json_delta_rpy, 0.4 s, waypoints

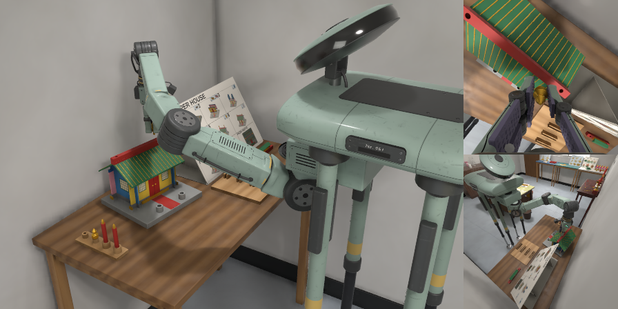R 782 -16 252, -1 0 -100, 56 -83 -1, 18. Base. Camera -272 1043 893, 51 -73 -45, -82 -57 -1

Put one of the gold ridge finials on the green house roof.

{"arm": {"position": {"x": 3.0, "y": -43.5, "z": -15.6}, "rotation": {"roll": -0.2, "pitch": -0.3, "yaw": 0.0}, "grip": 0.12}, "base": {"forward": -0.1, "left": 0.0, "turn_left": 0.0}}
